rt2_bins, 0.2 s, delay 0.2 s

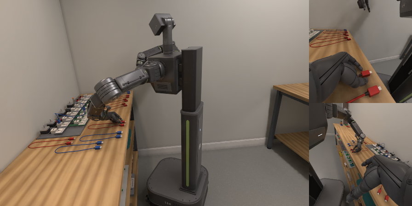R 332 -120 198, -46 15 -88, 30 96 0, 60, tips 13 -11 103, 13 88 104, 5 36 63, -8 33 56, -18 32 50. L 285 267 13, -60 -35 -72, -50 86 0, 13, tips 13 -21 104, 13 -57 105, 5 -37 63, -8 -34 56, -18 -33 50. Base. Camera -397 1109 526, 43 -83 -36, -90 -43 -6

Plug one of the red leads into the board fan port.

0 128 128 128 128 128 128 65 128 128 128 128 128 128 128 128 128 128 128 128 128 128 128 127 128 128 128 128 128 229 128 123 128 128 131 128 128 128 128 128 128 128 128 128 128 128 128 128
